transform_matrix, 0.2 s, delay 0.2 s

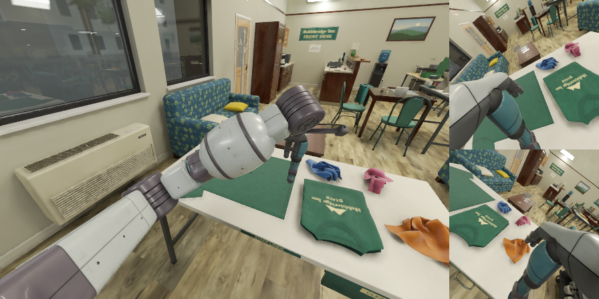R 618 -552 1122, 0 0 -100, 100 0 0, 119, tips 21 -14 152, 30 130 154, 6 130 155. L 748 -33 1112, 0 0 -100, -100 0 0, 119, tips 22 14 152, 30 -130 154, 6 -130 154. Base. Head 18 30. Camera 206 27 1458, 82 27 -50, 31 -95 0
right matrix: 0.000 1.000 0.002 0.618 1.000 0.000 0.000 -0.552 0.000 0.002 -1.000 1.122; gripper: 0.119; thumb: 0.021 -0.014 0.152; index: 0.030 0.130 0.154; middle: 0.006 0.130 0.155
left matrix: 0.000 -1.000 -0.001 0.748 -1.000 0.000 -0.004 -0.033 0.004 0.001 -1.000 1.112; gripper: 0.119; thumb: 0.022 0.014 0.152; index: 0.030 -0.130 0.154; middle: 0.006 -0.130 0.154
base: 0.000 0.000 0.000
head: 0.313 0.522

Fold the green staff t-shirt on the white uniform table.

right matrix: 0.000 1.000 0.001 0.618 1.000 0.000 -0.001 -0.551 -0.001 0.001 -1.000 1.122
left matrix: 0.000 -1.000 -0.001 0.749 -1.000 0.000 -0.004 -0.033 0.004 0.001 -1.000 1.112
base: 0.063 0.069 -0.035
head: 0.311 0.523
